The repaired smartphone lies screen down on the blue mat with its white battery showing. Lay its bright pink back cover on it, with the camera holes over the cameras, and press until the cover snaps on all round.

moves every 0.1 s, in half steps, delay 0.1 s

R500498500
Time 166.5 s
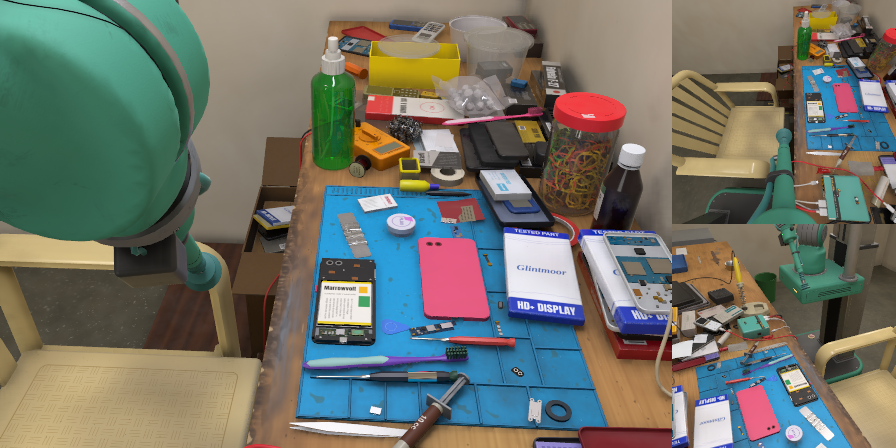C535 R474585353496578563599496512040e414474254

R512498508498502496500
R529500520497506493500
R547502536492510488500
R562504549490512483500
R571508556491514480500
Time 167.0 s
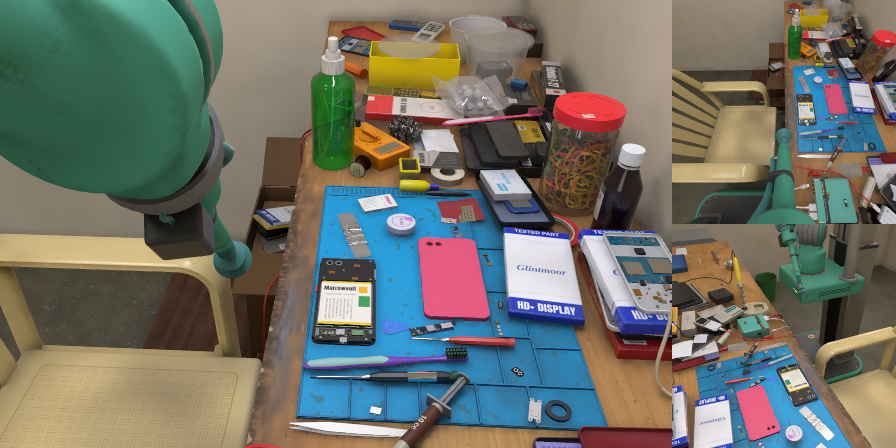C535 R481586359504580559599490507040e417474257

R574512557490516478500
R570514554490514478500
R562516549492512482500
R554516542494512483500
R554518542495510485500
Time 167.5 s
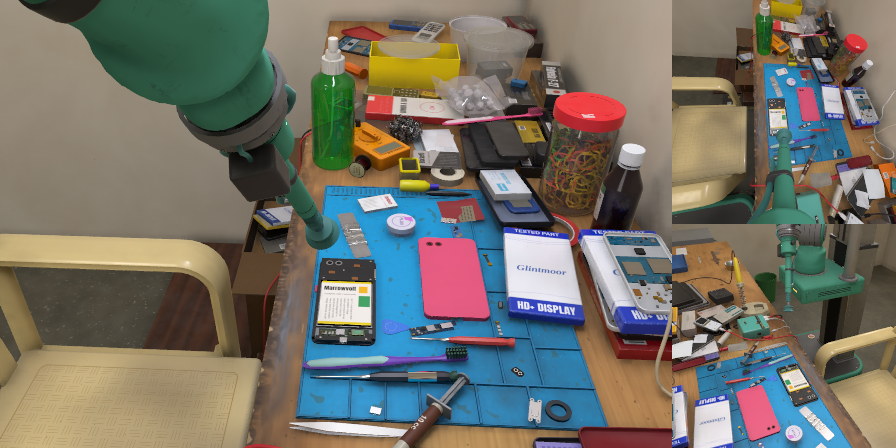C535 R500590374525583549596473497040e428475271

R562528549496508486500
R571540556500506489500
R574548557501504493500
R572554553502502495500
R566560549504500494500
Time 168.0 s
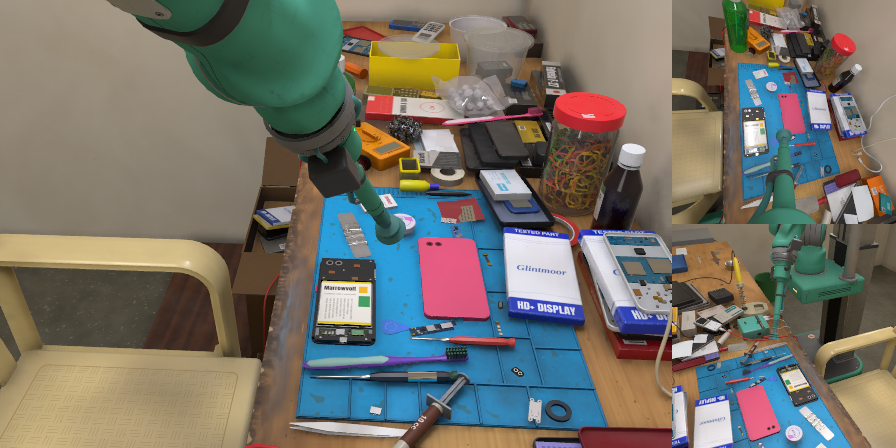C535 R518601389535582545593465493040e441483289

R558562542504500494500
R545556532
R533546525503502497500
R522532514
R512520508
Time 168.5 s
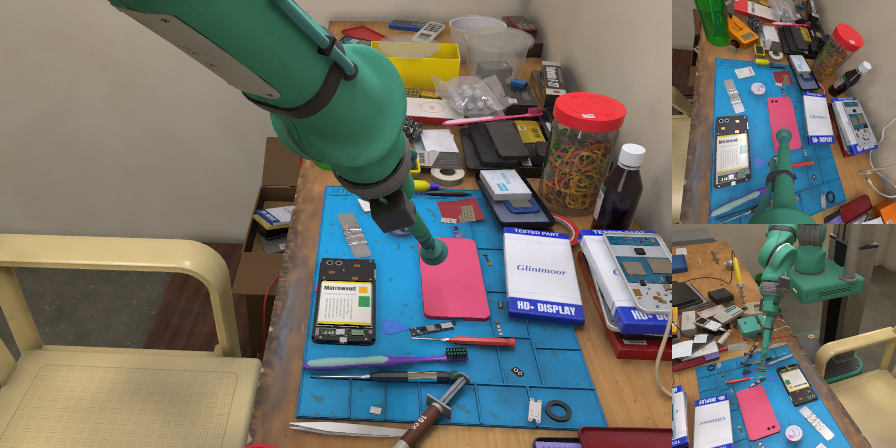C535 R530616399537581546592462492040e453496303

R505508502
hold
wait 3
R499496498
R501494497
hold
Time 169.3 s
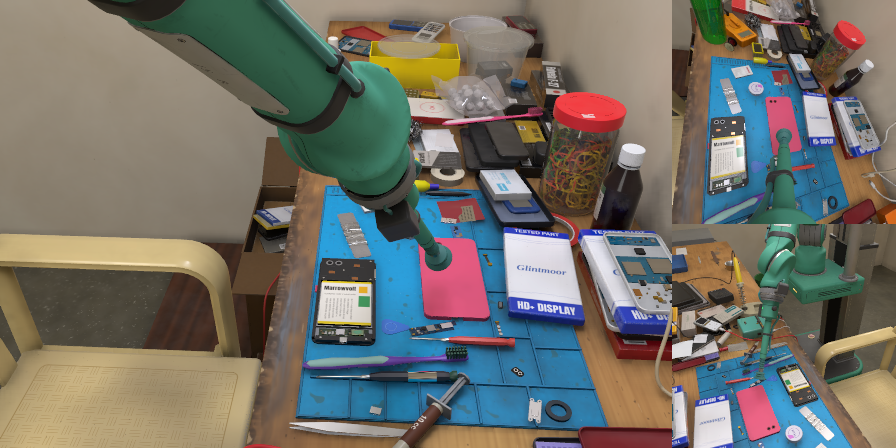C535 R532618400538580546592462492040e455498304

R499496498
hold
hold
R503502501495500504500
R504506505489500509500
R505512506482500514500
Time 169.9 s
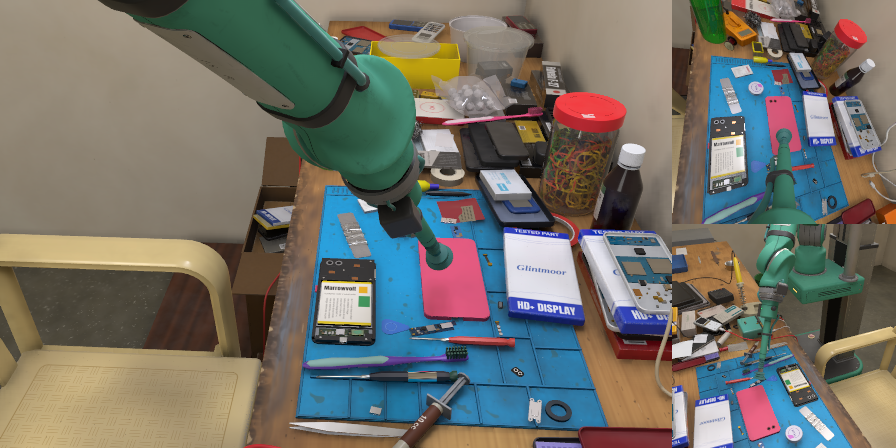C535 R532618400536582544593463493040e455498305

R505514506477500517500
R508516507476500520500
R508518507474500520500
R507520506474500520500
R503518507476500520500
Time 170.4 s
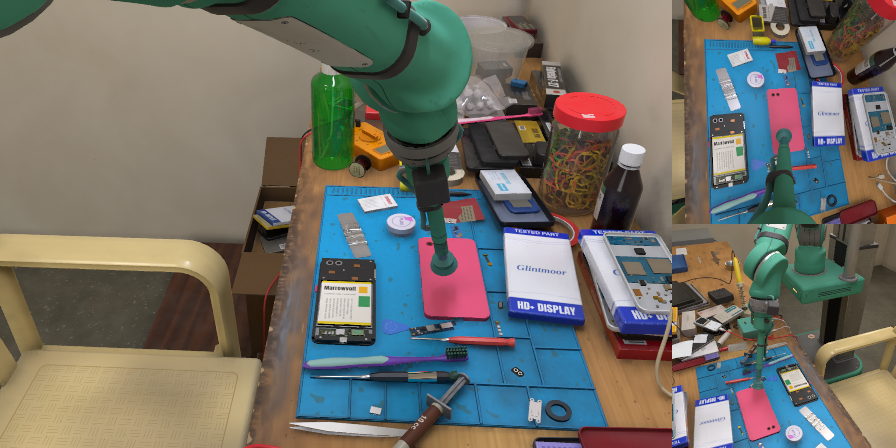C535 R534623402521595525598479499040e462509314

R504516505480500518500
R503516503481500517500
R503516501482500514500
R501514502483500512500
R499510503487500510460
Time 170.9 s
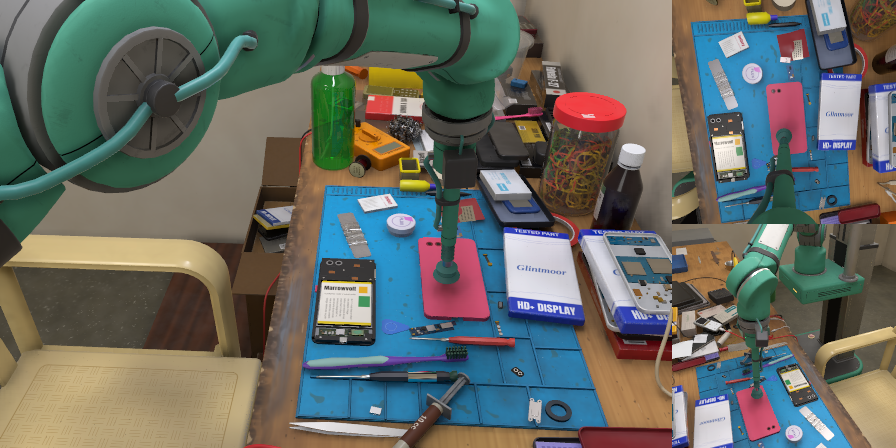C535 R536628404505600506600495502040e471531325

R498508501493500508500
R499506498495500504500
R499510498
R497518499
R499514498
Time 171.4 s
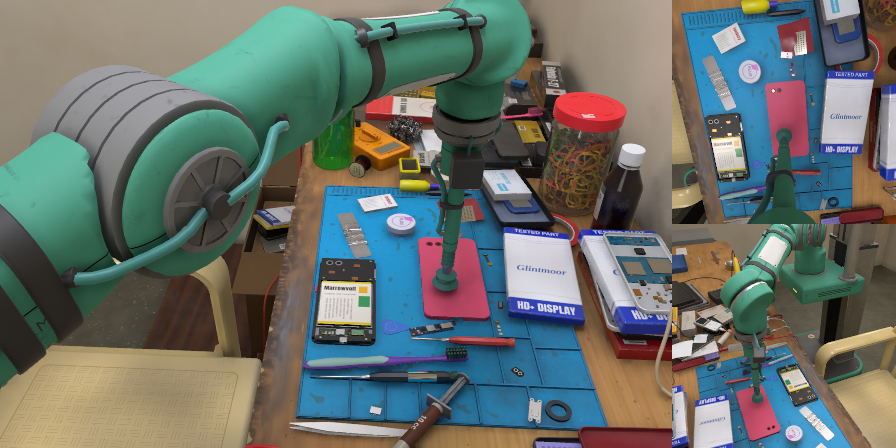C535 R536632404500600500600500502000e475548330

R499510498
R499504498
R499500498
R495488498
R487476495
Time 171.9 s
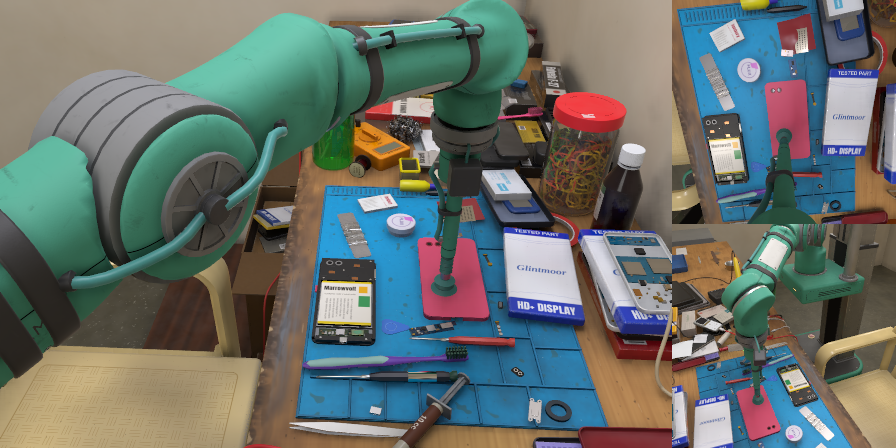C535 R535633404500600500600500502000e475548330

R474468492
R464470488
R451474485
R442480478
R433484478499500503500
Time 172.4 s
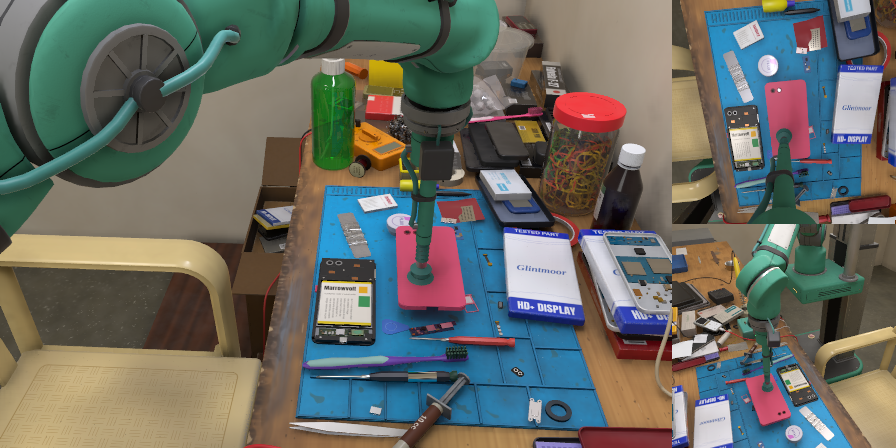C535 R525626401501600500600499502000e469531327

R423488475
R418496473
R425498475
R440500479
R464504488
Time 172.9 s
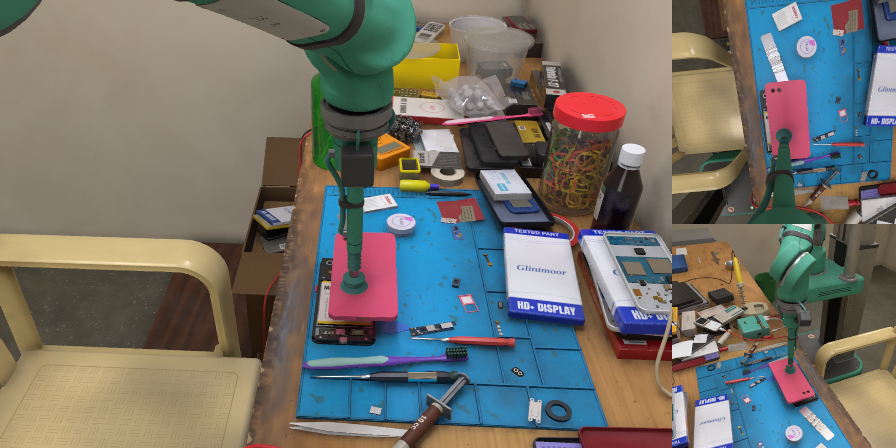C535 R505625395501600500600499502000e458512321

R482510495
R495514498
R499514498
R500514500
R500512500
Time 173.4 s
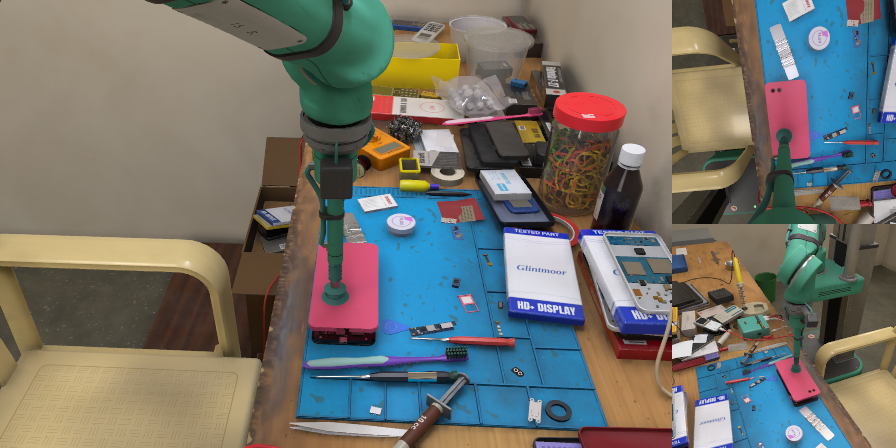C535 R501628394500600500600500502000e455510320

R502508499
R502504499
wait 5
R502500499
hold
hold
hold
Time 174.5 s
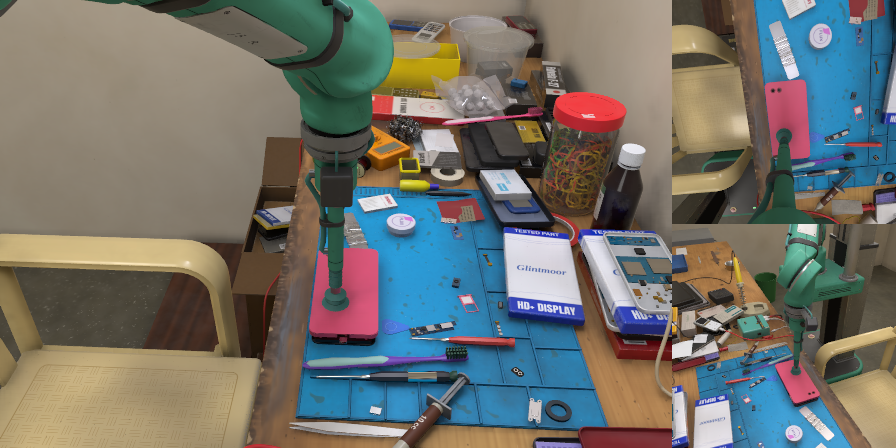C535 R501630394500600500600500502000e456511321

R500504500
R500508500
R500510500
R501510502
R502510499
R502510499
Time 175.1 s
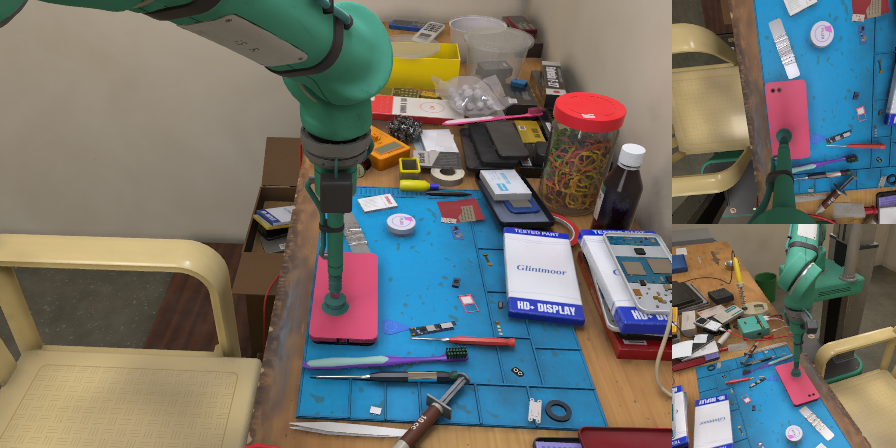C535 R501632394500600500600500502000e456512321

R502512499
R500516500
hold
hold
R502504499
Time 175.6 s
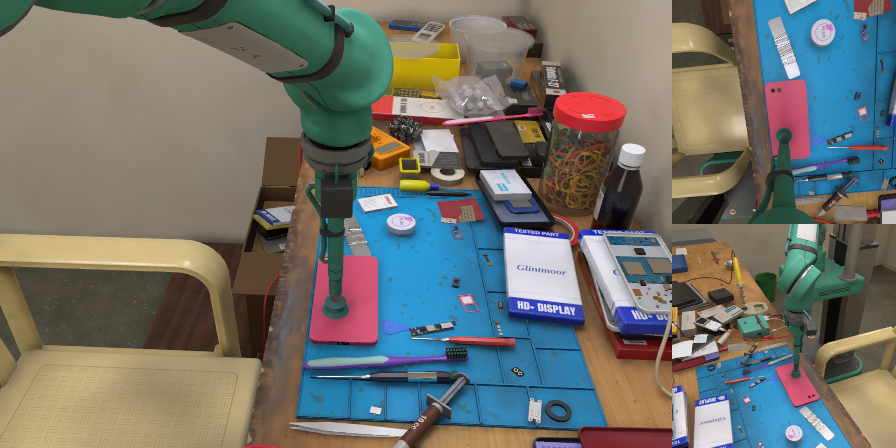C535 R501633394500600500600500502000e456512322

R502494499
R502484499
R500476500
R500482500
hold
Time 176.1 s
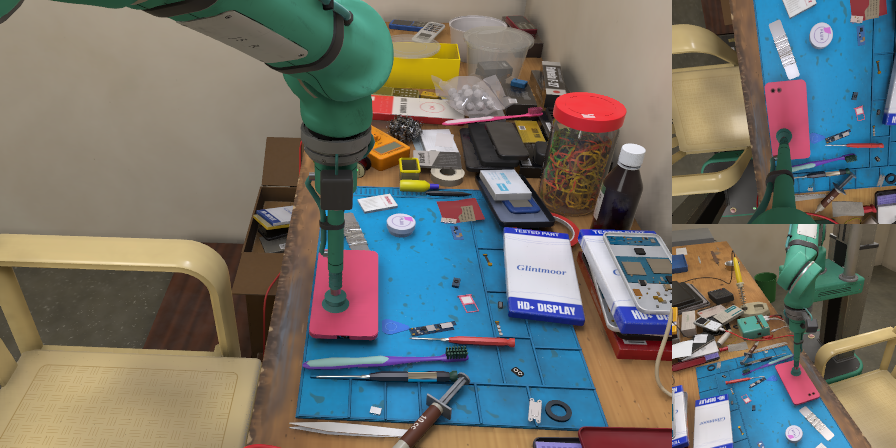C535 R501630394500600500600500502000e456511321

hold
R502504499
R502512499
R500516500
R500512500500500500530
hold
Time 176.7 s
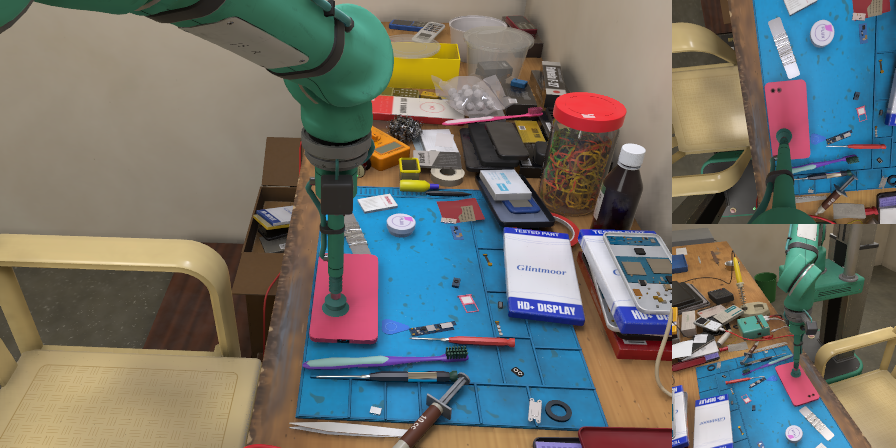C535 R501633394500600500600500502000e456512321

hold
hold
hold
hold
hold
R499496498
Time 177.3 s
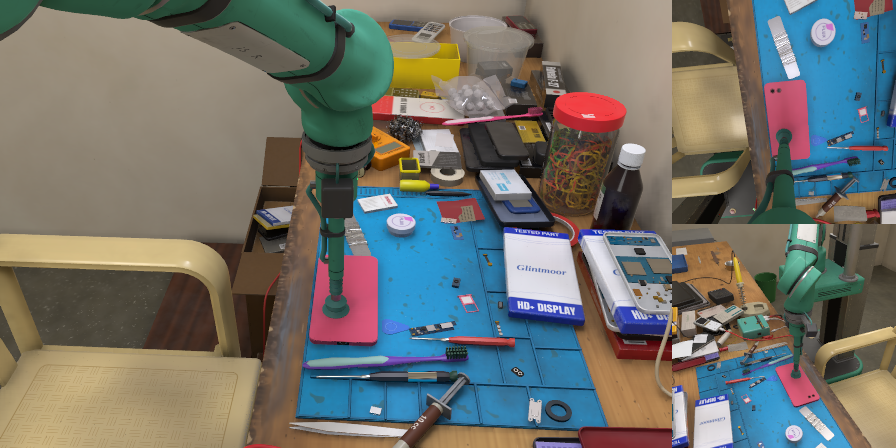C535 R501634394500600500600500502040e456512322

R499492498
R499482498
R499472498502500499500
R498460496507500497500
R498452495512500492500
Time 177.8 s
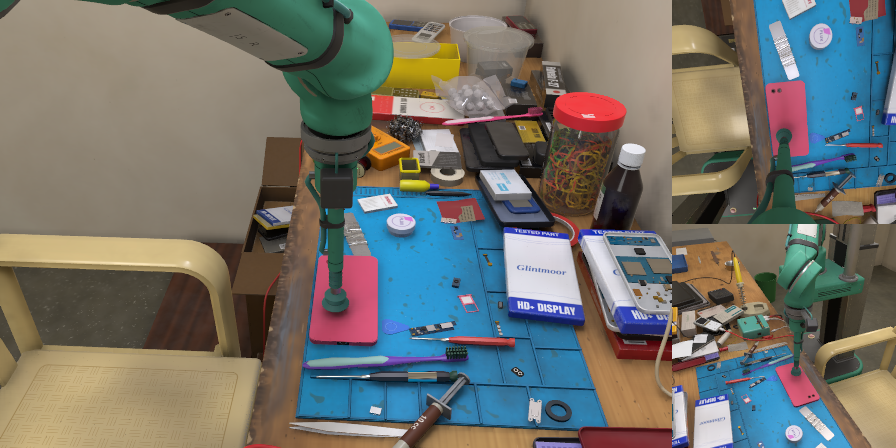C535 R501630394500600501600500502040e456511321

R495446489518500487500
R492444486524500485500
R491442484526500484500
R489446481526500484500
R485448476526500484500
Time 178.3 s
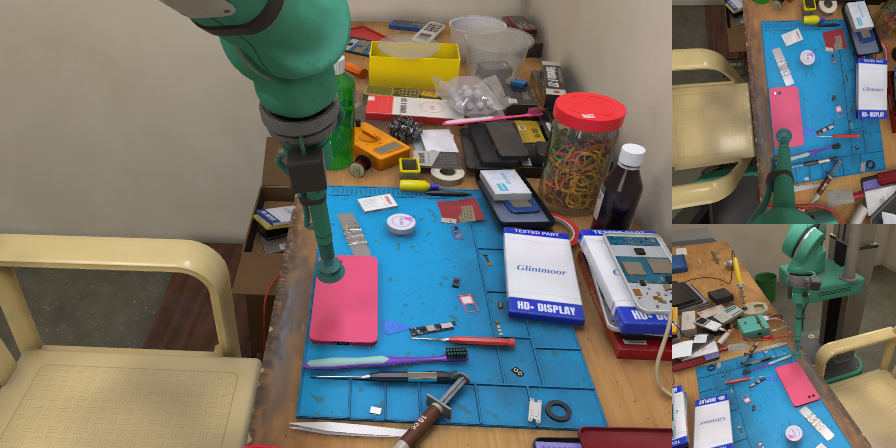C535 R500615391513597521599487501040e447494306

R483448472526500484500
R482452471524500485500
R482458469524500485500
R483464472520500487500
R486472478516500491500
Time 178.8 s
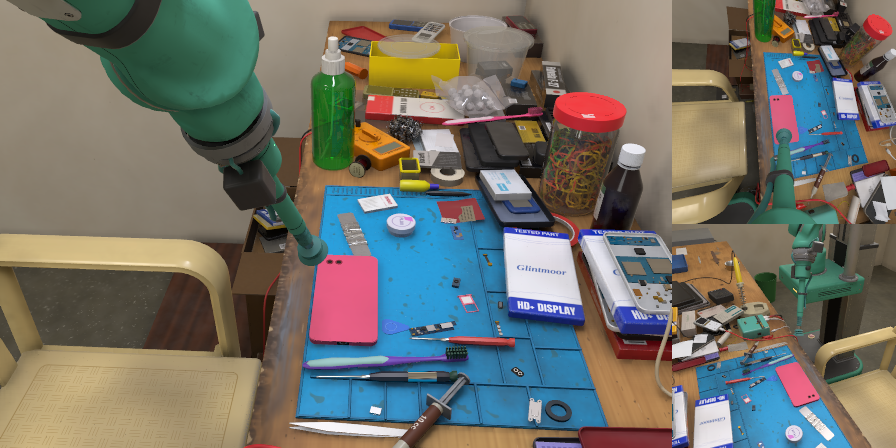C535 R495603383527586543596472496040e434481286

R492484486509500496500
hold
hold
hold
hold
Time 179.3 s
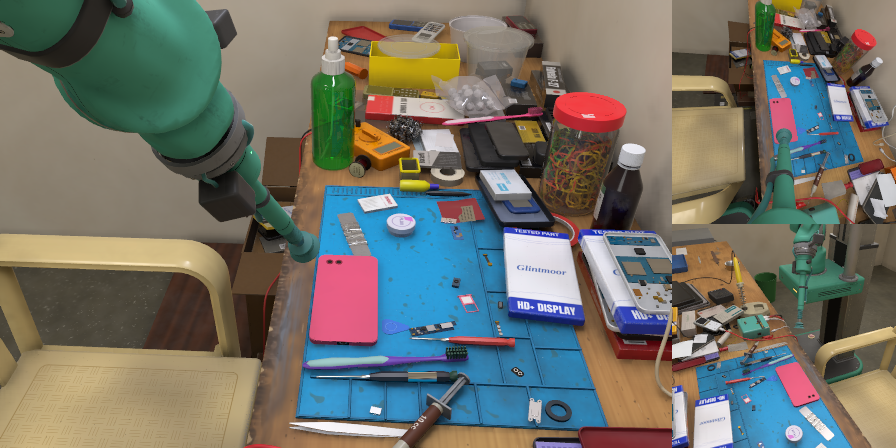C535 R494600381529583548595470494040e430479280

hold
hold
hold
hold
hold
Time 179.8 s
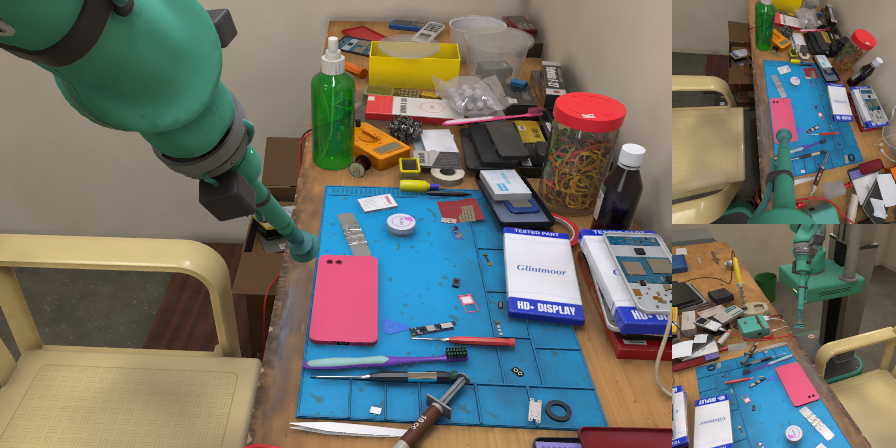C535 R494600381529583548595470494040e430479280

hold
hold
hold
hold
hold
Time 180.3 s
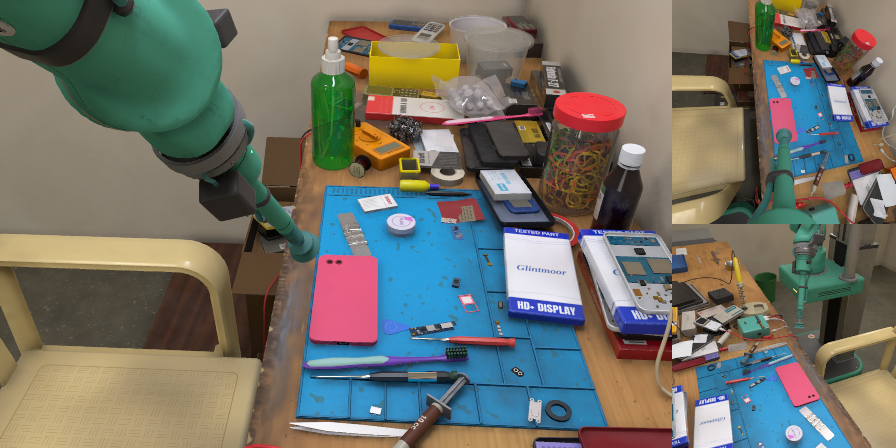C535 R494600381529583548595470494040e430479280

done
